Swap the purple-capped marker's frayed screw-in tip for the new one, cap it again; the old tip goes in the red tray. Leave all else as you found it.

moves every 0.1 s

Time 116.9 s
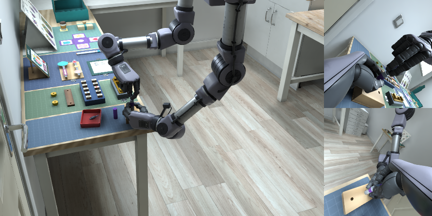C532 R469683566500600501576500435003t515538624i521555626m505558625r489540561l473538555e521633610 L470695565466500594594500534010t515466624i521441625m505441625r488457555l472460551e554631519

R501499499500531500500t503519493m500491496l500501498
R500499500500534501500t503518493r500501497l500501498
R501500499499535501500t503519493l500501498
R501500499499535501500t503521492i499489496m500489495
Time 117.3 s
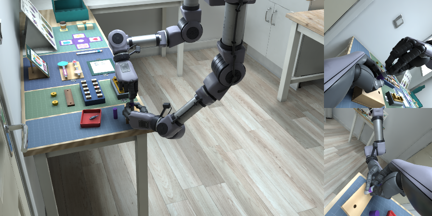C532 R469683566500600501538501408003t515538624i521555626m505557625r488541558l473539553e530633617 L470695565466500594594500534010t515466624i521441625m505441625r488457555l472460551e554631519

R501499499500535500500t503523490i499488495r500501499l500501499
R501499499500535500500t503524490i499487495m500488494
R500500499500535501500t503521492i499489496m500489495r500501499l500501499 Lt501475490
R500500499500534501500t503518493i499490496m500490495r500501499
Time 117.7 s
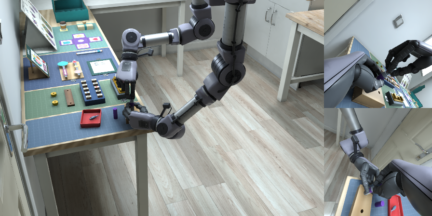C532 R470683566501600500481500402003t514538624i521554626m505558625r488542556l472540551e543631620 L470695565466500594594500534010t515465624i521441625m505441625r488457555l472460551e554631519

R500499499500535501500t503517494i499492497m500491496
R501500498500535501500
R500500498500535501500
R500499499500533500500
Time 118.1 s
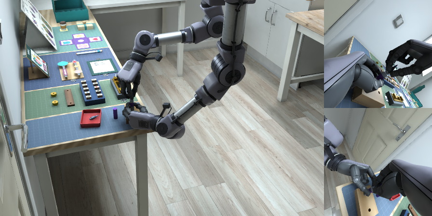C532 R470683565500600500440500420003t514538624i521554625m505558626r488543555l472540551e557627616 L470695565466500594594500534009t515465624i521441625m505441625r488457555l472460551e554631519

R500499500500521500500t505518493
Rm500490495
R500500500500496500500 L500500500
R500500500t507518493
